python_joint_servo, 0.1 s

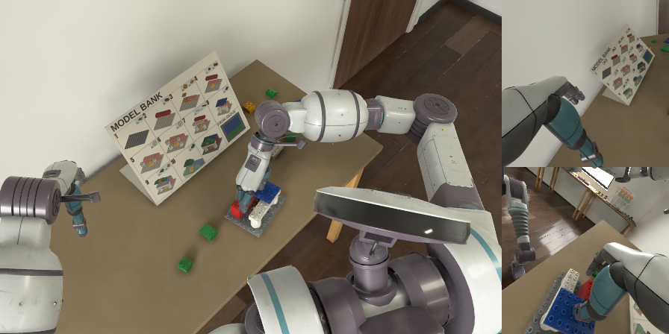R joints 115 25 -81 109 112 -71 -50, 529 129 94, -2 3 -100, -64 76 4, 47, tips 21 12 153, 21 104 154, 9 55 93. L joints 111 108 -48 122 98 -75 18, 496 552 333, 0 1 -100, -100 0 0, 119, tips 22 14 152, 30 -130 154, 6 -130 154. Torso joints 288. Base. Camera -93 307 1240, 53 -15 -84, -28 -96 0
right.servo_j([2.015, 0.440, -1.416, 1.910, 1.955, -1.234, -0.880])
right.gripper.move(0.047)
right.move_thumb(0.021, 0.012, 0.153)
right.move_index(0.021, 0.104, 0.154)
right.move_middle(0.009, 0.055, 0.093)
left.servo_j([1.935, 1.889, -0.843, 2.131, 1.702, -1.312, 0.320])
left.gripper.move(0.119)
left.move_thumb(0.022, 0.014, 0.152)
left.move_index(0.030, -0.130, 0.154)
left.move_middle(0.006, -0.130, 0.154)
torso.move(0.288)
base.move(0.000, 0.000, 0.000)

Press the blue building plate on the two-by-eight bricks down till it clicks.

right.servo_j([1.981, 0.446, -1.431, 1.894, 1.957, -1.212, -0.922])
right.move_thumb(0.022, 0.012, 0.153)
right.move_index(0.022, 0.104, 0.155)
right.move_middle(0.009, 0.055, 0.092)
left.servo_j([1.932, 1.882, -0.841, 2.126, 1.699, -1.315, 0.321])
